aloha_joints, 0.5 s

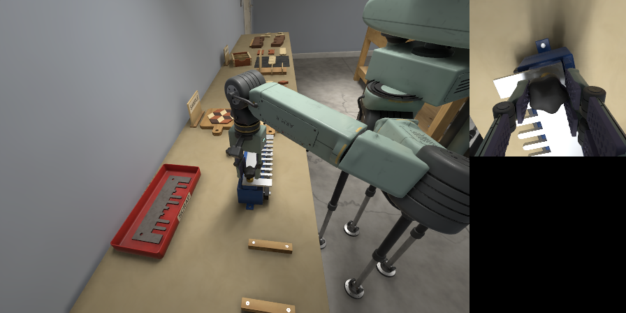R joints -54 105 72 120 68 97 -115, 611 -65 134, 0 0 -100, 71 -71 0, 36. Torso joints 618. Base. Camera 776 344 565, -22 -73 -65, -93 36 -8
[-0.936, 1.837, 1.261, 2.088, 1.184, 1.697, -2.001, 0.30, 0.618, 0.000, 0.000, 0.000]

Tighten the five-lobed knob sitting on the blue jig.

[-0.925, 1.796, 1.240, 2.090, 1.206, 1.735, -0.918, 0.00, 0.618, 0.000, 0.000, 0.000]
